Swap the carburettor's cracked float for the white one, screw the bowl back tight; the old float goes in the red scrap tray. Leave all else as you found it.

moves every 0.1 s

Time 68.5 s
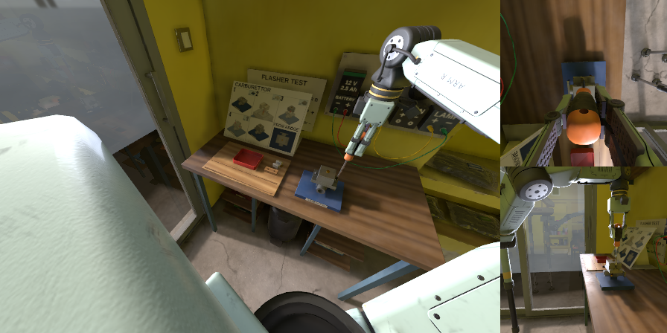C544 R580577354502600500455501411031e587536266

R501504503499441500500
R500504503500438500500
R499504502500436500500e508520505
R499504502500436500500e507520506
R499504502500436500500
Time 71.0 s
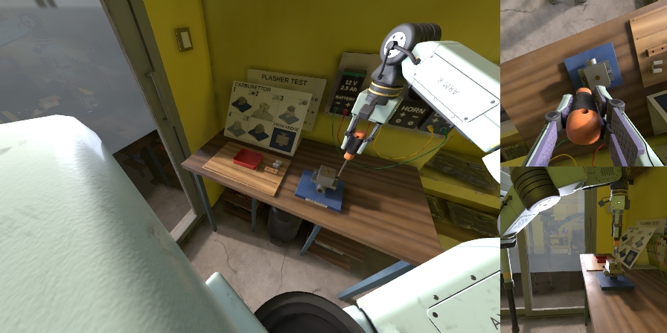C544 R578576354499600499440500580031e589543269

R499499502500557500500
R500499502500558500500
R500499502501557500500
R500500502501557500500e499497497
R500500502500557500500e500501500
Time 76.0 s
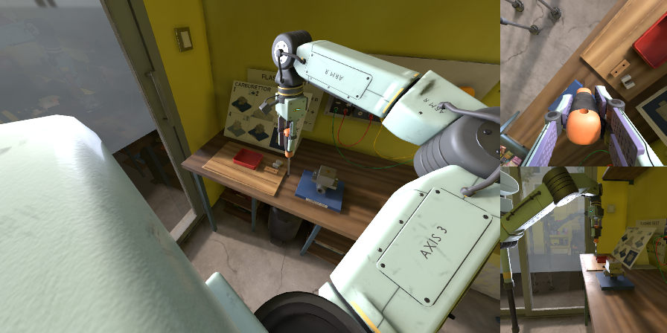C544 R527580363513599491480511597031e570535295

R440520522501529487505
R441521521503529486500
R445522520504529485500
R458525517505527485500
R472529513505525486500
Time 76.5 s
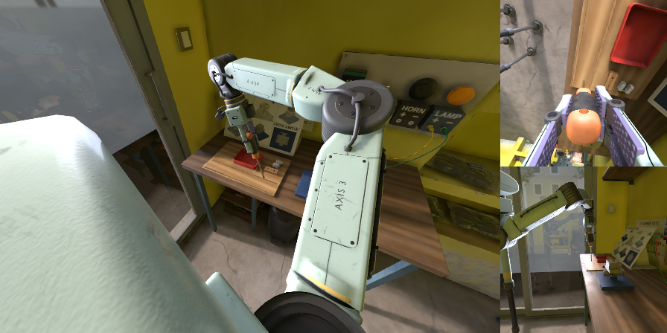C544 R498591373532593483533506594031e540536317

R485527507503517491500
R494521503
R492516505503500503500
R485516508504500506500
R481516510504500508500
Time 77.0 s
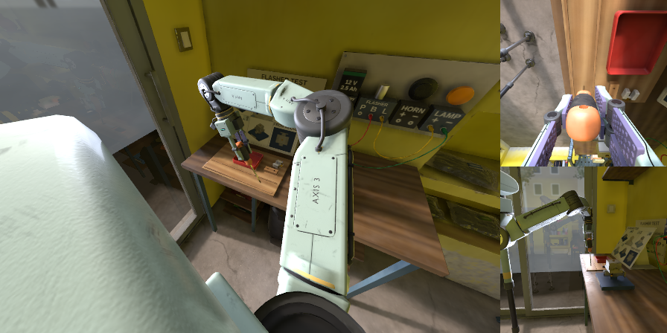C544 R491603377534592483547500589031e533541323

R483516509504500508500
R485516508504500508500
R487517507504500508500
R488517507504500507500
R489517506504500507500
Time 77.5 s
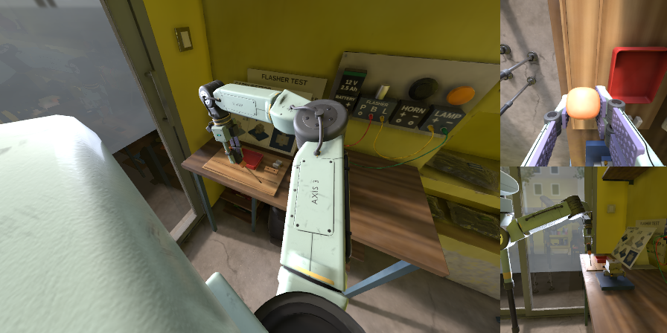C544 R483611381522597489547500588031e534546324

R489518505504500507500
R491518505503500507500
R493519504503500507500
R494519504503500507500
R495519503504500506500
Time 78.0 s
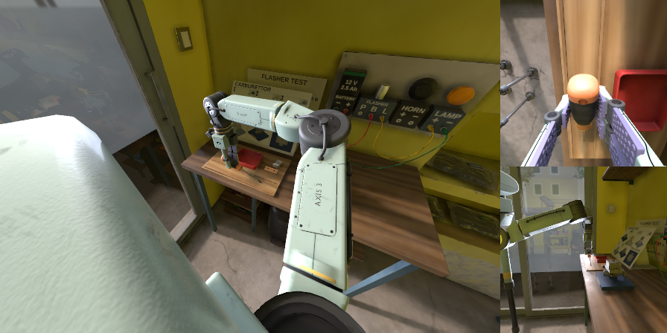C544 R479621384510599494547500588031e538552325

R495520502504500506500
R497520501503500506500
R498519501503500507500
R499511501
hold
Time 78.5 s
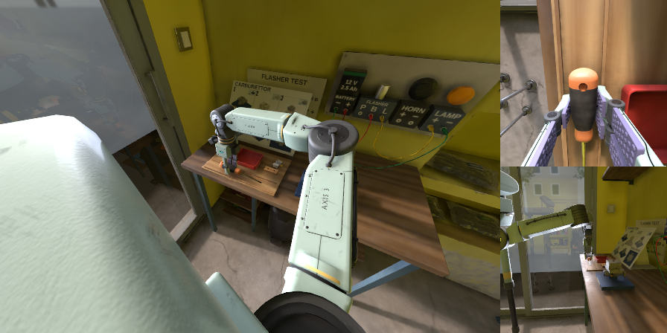C544 R477630384500600500547500588031e544557325

hold
R500500500
R500500500500500500517
hold
hold
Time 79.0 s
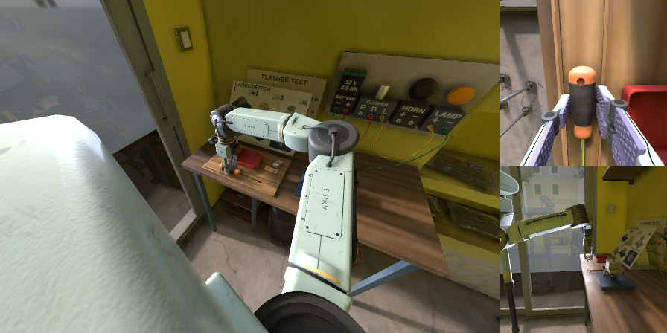C544 R477630384500600500547500588040e544557325

hold
hold
hold
R500498500
R500485500
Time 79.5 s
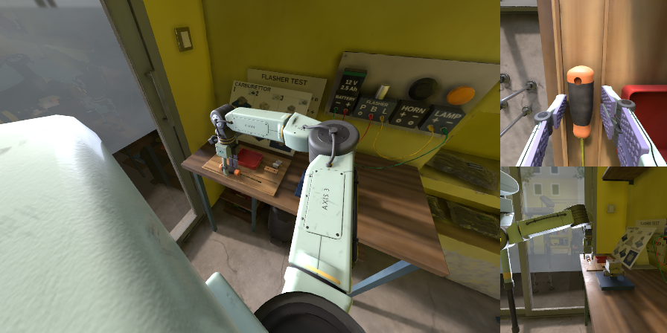C544 R477630384500600500547500589048e544557324

R501470500500500500528
R505458498501502500500
R511457495503505501500e514481487
R525467489508512503500e536488478
R539479483511519504500e555500469
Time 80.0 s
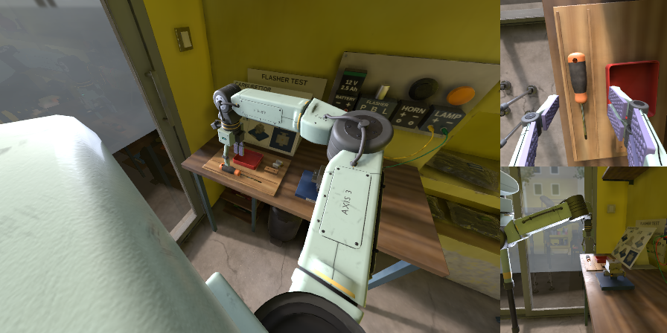C544 R484611381498600508557494582073e551549318

R547489480513523504500e559501461
R548494479514523505500e555499455
R547497479514522505500e550507455
R547497480514523505500e545510454
R549497480514524505500e540506450
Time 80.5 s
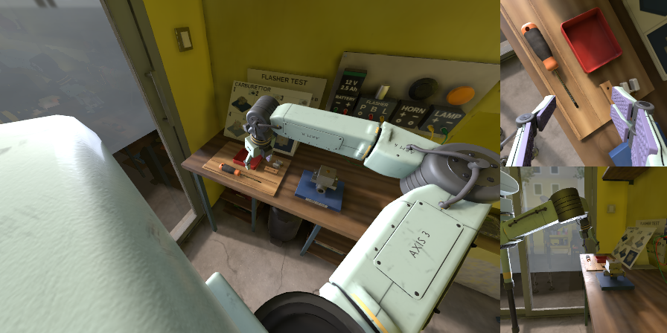C544 R509608370499593536586483548076e579551295

R549496479514524504500
R547496479513523504500
R548497479513523504500
R549497480514523505500
R548496480514522504500
